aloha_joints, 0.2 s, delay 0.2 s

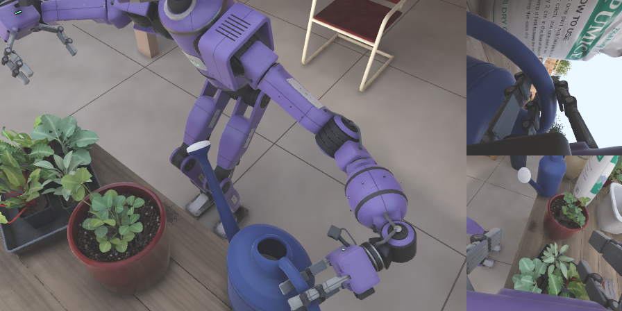R joints 86 71 -10 111 -57 89 -27, 489 -85 478, -1 74 -68, 100 8 6, 128. L joints 12 71 47 54 -49 74 -136, 520 703 296, 88 -42 -23, 39 36 84, 26. Torso joints 399. Camera 822 782 1102, -49 -40 -77, -64 77 0
[0.209, 1.235, 0.815, 0.951, -0.856, 1.298, -2.381, 0.20, 1.508, 1.238, -0.182, 1.933, -0.999, 1.559, -0.469, 1.00, 0.399]

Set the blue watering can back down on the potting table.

[0.124, 1.206, 0.880, 1.096, -0.870, 1.230, -2.347, 0.00, 1.503, 1.242, -0.177, 1.936, -0.996, 1.558, -0.471, 1.00, 0.400]
